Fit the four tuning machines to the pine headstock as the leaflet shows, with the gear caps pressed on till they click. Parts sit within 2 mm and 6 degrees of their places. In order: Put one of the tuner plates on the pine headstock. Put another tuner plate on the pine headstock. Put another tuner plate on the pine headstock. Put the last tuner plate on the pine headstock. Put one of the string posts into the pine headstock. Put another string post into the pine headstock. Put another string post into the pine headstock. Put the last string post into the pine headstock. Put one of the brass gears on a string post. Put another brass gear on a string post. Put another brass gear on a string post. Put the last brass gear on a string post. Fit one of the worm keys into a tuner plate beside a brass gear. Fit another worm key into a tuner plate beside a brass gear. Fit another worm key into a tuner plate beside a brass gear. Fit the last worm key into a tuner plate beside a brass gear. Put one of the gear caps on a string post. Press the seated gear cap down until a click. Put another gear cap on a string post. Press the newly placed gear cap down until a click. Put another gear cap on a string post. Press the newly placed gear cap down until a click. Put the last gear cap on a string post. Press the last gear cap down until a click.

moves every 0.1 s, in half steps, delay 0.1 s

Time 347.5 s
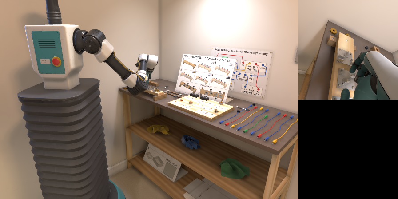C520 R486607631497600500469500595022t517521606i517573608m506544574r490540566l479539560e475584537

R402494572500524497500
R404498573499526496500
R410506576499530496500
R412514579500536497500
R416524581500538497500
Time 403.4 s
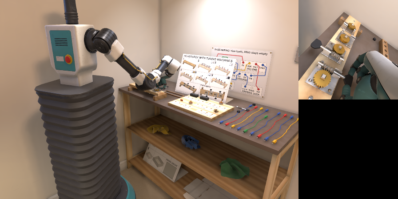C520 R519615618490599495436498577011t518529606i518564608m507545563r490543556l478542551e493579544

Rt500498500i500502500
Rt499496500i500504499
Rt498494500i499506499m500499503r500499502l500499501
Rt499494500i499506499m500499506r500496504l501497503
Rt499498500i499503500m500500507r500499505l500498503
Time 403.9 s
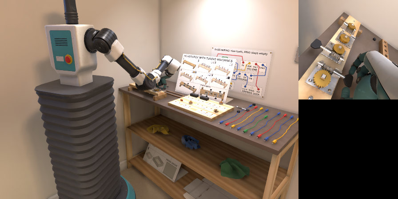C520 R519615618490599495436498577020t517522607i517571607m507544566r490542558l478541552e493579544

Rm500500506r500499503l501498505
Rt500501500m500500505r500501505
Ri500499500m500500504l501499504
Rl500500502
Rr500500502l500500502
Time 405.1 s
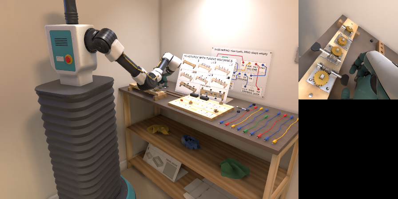C520 R523608615494600496436499577020t517523607i517571608m507544574r490540566l479539560e498577537

R534484463507500489500
R518494478
R505496493
hold
hold
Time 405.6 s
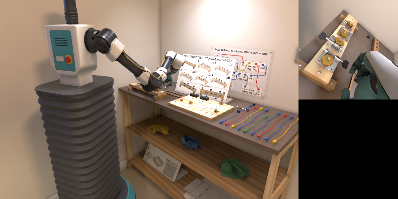C520 R530606609500600500436500577020t517522607i517571608m507544574r490540566l479539560e502576531

hold
R504496486502512499500t501505500i501495500
R511494476502524499500
R519492462500532500500i501495500
R521490458500538500500t500502500i500498500
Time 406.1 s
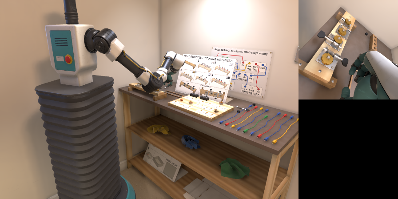C520 R532605606500600501445500583014t517526607i518567608m507544574r490540566l479539560e504575522

R522490457500540500500
R521490456500542500500t500498500i500499500
R522490457500542500500t500502498i501496498m500500499r500500499l500500499
R521492458500540500500t500501499i500499499m499500500r499500500l501500500
R518492465500534500500t500505499i500496499m500500499r500500498l500500499
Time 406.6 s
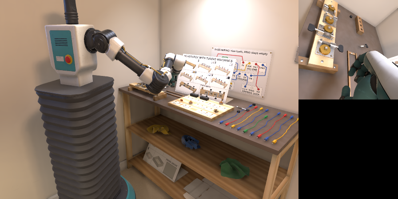C520 R538604595500600500478500597010t517528606i518563607m507544573r490540565l479539559e510565500

R512494473500526500500t500500501i499502502m500500501r500500501l500500501
R504496486
R500498497500504500500
Ri500501500
R498496501
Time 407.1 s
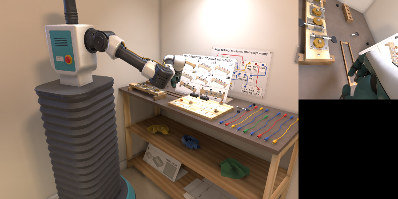C520 R541603590500600500493500600010t517529606i517565608m506544574r490540566l478539560e512558493

hold
hold
B501498498
B502491494
B504481487
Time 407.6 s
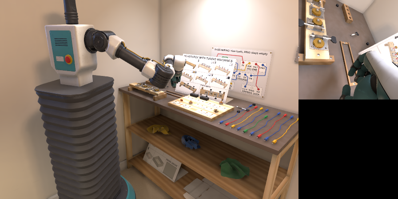C520 R541603590500600500493500600010t517529606i518565608m506544574r490540566l478539560e514558492

B506470481
B508462475
B509454469
B510449465
B510445463
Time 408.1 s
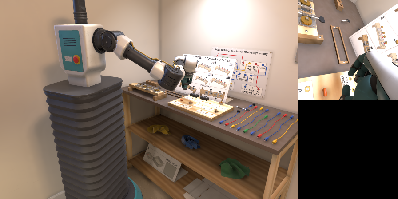C520 R564603573500600500501500600010t517529606i518565608m506544574r490540566l478539560e529558476

B510445463
B510446464
B510450466
B509455470
B507463475
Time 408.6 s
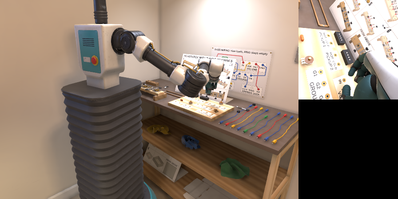C520 R595603544500600500514500599010t517529606i518565608m506544574r490540566l478539560e547558454

B505471481
B503482488
hold
hold
hold
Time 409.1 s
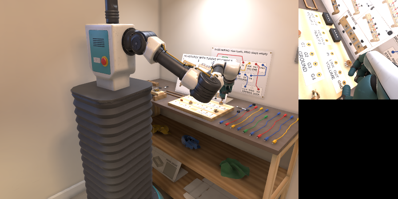C520 R605603532500600500519500598010t517529606i518565608m506544574r490540566l478539560e552558446

R498498501
hold
hold
hold
hold
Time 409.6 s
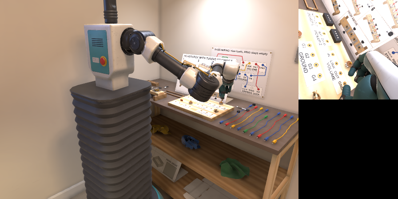C520 R605603533500600500519500598010t517529606i518565608m506544574r490540566l478539560e552558446

hold
R519500505500510500500
R546506510500520500500
R570512514500528500500
R583516519500532500500
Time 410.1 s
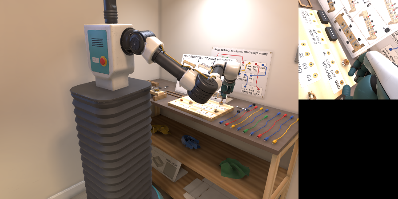C520 R611604534500600500527500596010t517529606i518565608m506544574r490540566l478539560e552565454

R587516520499536498500
R587516520499538498500
R586514519499538498500
R588516518499536498500
R590520518500536497500
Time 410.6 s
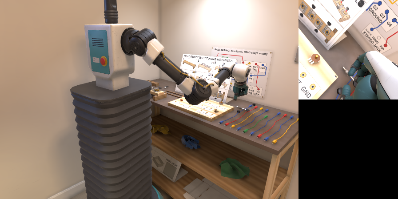C520 R633609538499600500556501583010t517529606i518565608m506544574r490540566l478539560e554572480

R584526516500534497500
R560532511499526496500
R533534507498516497500
R511524501
hold
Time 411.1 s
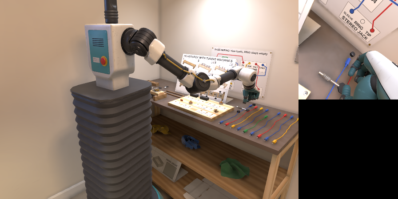C520 R649618542499600500572501569010t517529606i518565608m506544574r490540566l478539560e558568497

hold
hold
hold
R494516502
R491536502502500499500
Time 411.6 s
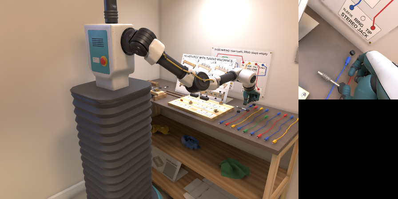C520 R649618542500600500573500569010t517529606i518565608m506544574r490540566l478539560e557568497

R491544502
R494536499
R497524500
R496518498
hold
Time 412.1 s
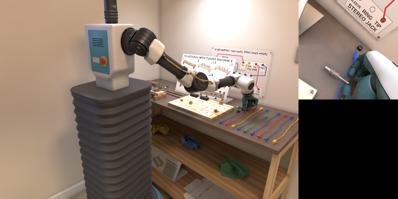C520 R649628542500600500573500569010t517529606i518565608m506544574r490540566l478539560e557569500

hold
Rt500505500i500495500
hold
hold
Ri500496500
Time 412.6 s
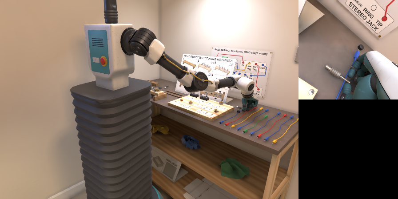C520 R649629542500600500573499569004t517533606i518560607m506544574r490540566l478539560e557569500

Ri500496500
Rt500502500i500496500
Rt500503501i500496501
Rt500503500i500496501
Rt500503500i500496500
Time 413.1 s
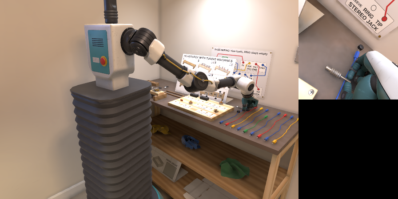C520 R649628542501600501573499569000t517536607i519555608m506544574r490540566l478539560e557569500

Rt500499499i500500499
Rt501502498i501497498m500500499r500500499l501500499
Rt501506496i501494496m500500497r500500497l501500497
R494500499t501508496i501492496
Rm500500497r500500497l501500497
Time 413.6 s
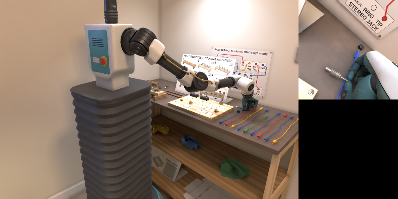C520 R649629542501600501573499569000t518537605i519554607m507544572r490540564l479539558e557569500

Rt501508497m500500497r500500497l501500497
Rm500500497r500500497
Rm500500497r500500497l500500498
Ri502492496m500500497r500500497l500500498
R496486498
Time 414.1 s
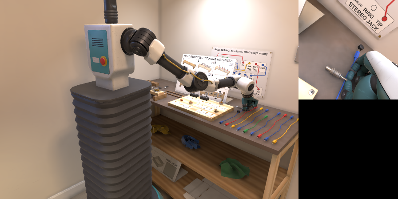C520 R649629542501600501573499569000t518538605i519554607m507544567r490540560l479539554e557568500

R494462499m500500497r500501498l500501498
R490432500500498500500
R477410503500492500500
R454410503500484500500m500501498r500501499l500501499
R428428508501476502500
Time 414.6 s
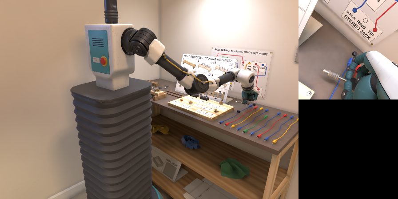C520 R645613543501600500569499573000t518538606i522553607m507544564r490541558l479540552e556571491

R409452513501470502500
R398470516501464502500i499492495r499501499l500501499
R394480517501462504500
R393484516501462504500
R393484516501464504500
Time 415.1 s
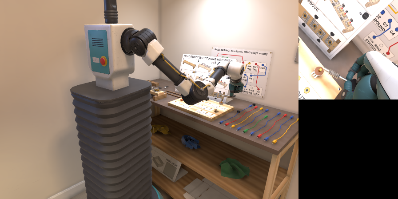C520 R620606546500600501545499589000t518538606i519554608m507545563r490542556l478542551e550576476

R393486516501464504500
R394486517501462504500
R395486519501462504500
R407486514500466503500
R423488512501474502500
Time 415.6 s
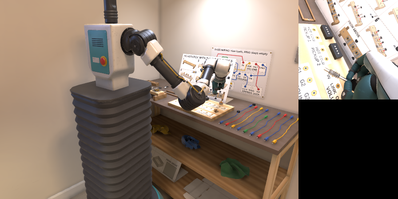C520 R595603550498600500516500599000t518538606i519554608m507545563r490542556l478542551e545579468

R451492508501484502500
R477496506500492503500
hold
hold
hold
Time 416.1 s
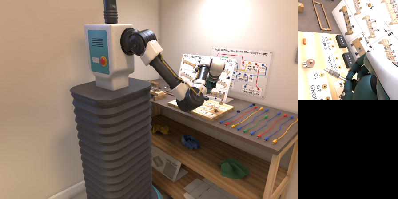C520 R589602551497600500508500600000t518538606i519554608m507545563r490542556l478542551e544580468

hold
R497496500
B500500503
B501501510
B502503522
B503505534
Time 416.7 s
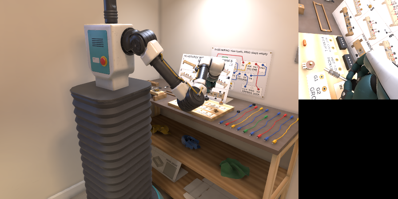C520 R587602555496600500505500600000t518538606i519554608m507545563r490542556l478542551e545579471

B504507546
B505508556
B505509564
B505510571
B506511578
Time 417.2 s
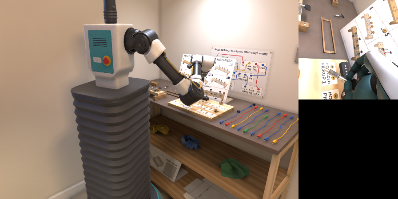C520 R574602586496600500484500599000t518538606i519554608m507545563r490542556l478542551e550579495

B506512580
B507512583
B507512582
B506511581
B506511576
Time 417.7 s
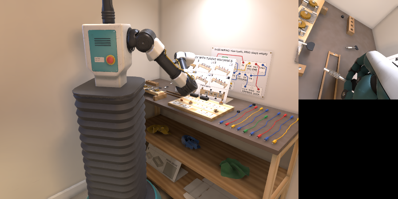C520 R545602624497600498457500590000t518538606i519554608m507545563r490542556l478542551e549579529

Rt501506497i502491493r500501499 B505510570
B505509563
B504508554
B504506544
B503504531
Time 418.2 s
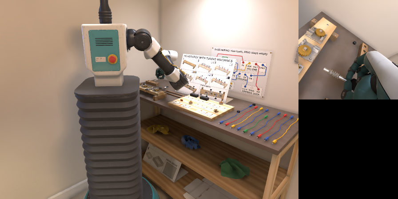C520 R517602645497600498439500579000t518538606i520553608m507545563r490543556l478542551e541579553

B502503520
hold
hold
hold
hold
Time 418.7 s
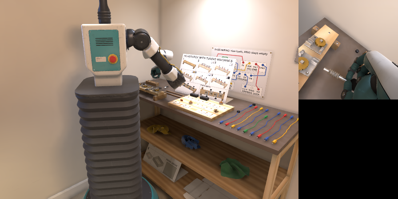C520 R512602648497600498436500577000t518538606i520553608m507545563r490543556l478542551e540579557

hold
R493496498
R474496490
R450496481
R428498473500498500500
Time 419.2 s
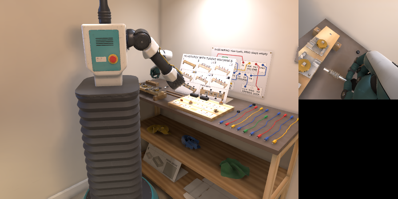C520 R508602646497600498436500577000t518538606i520553608m507545563r490543556l478542551e536582556

R421504471
R436518477
R460528485
R485520494
R496508498
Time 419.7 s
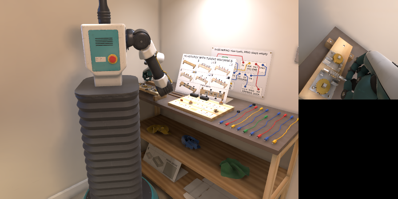C520 R495607641497600498435500576000t518538605i520553608m507545563r490543556l478542551e521592554

hold
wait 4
R497496500
hold
Rt501506498
hold
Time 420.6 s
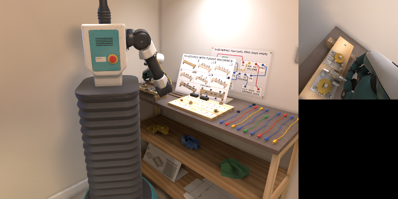C520 R495607641497600498435500576000t518538606i520553608m507545563r490543556l478542551e521592554

hold
R497508500500504500500
R496516498500506497500
R498520497
R497514500500502500500
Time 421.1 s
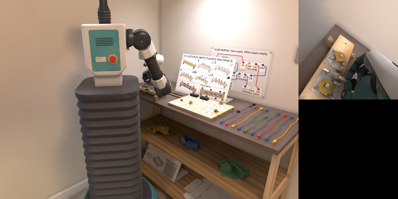C520 R495610641498600498437501578000t518538606i520553608m507545563r490543556l478542551e518593553

R500512500
R497508500
R499504498
hold
hold
Rt500503499i500495496
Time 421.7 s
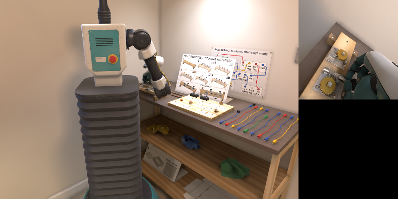C520 R495612641497600498437500578000t518538606i520553607m507545563r490543556l478542551e518593552

Rt500501500i500499500
Rt500498500i500502500
Rt500496500i500504500
Rt500494501i500508500m500499503r500499502l500499501
Rt500495501i499509501m500499507r500498506l501498505
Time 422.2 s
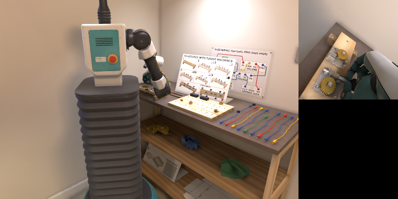C520 R495612641497600498438500578001t518535606i519555607m507545563r490543556l478542551e518594552

Rt499499500i498508501m500498507r500498506l500499504
Ri499502501m500500506r500497504l501498504
Ri499499500m500500505r500500504l501499504
Ri500498500l501499504
Rr500501503
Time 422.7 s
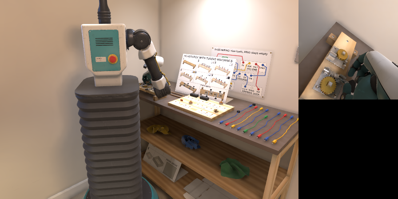C520 R495612641497600498438500578006t517532606i518563608m507543573r490540563l479539557e518594552

Rr500500502
Rl500500501
R497494500t500497501i500503500
R500476497
R509458493502500499500t500497500
R537458479502500496500
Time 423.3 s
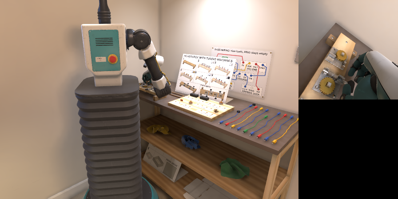C520 R496608641498600498438500578009t517530607i518565608m507543574r490540566l479539560e521592552

R560474466502500496500
R560490466503500498500
R545498473
R520500484502500499500
hold
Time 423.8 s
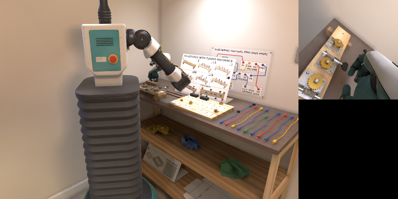C520 R509606634500600500438500578010t517529606i518565608m507543574r490540566l479539560e546577543

hold
hold
hold
hold
hold
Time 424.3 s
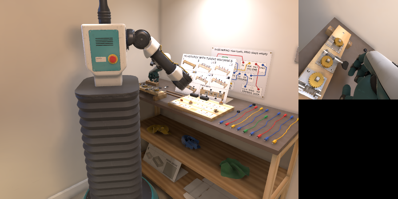C520 R508606634501600500438500578010t517529606i518565608m507543574r490540566l479539560e546577542

R498500501
R498500501
hold
hold
R502498503500510500500
R506498508500522500500
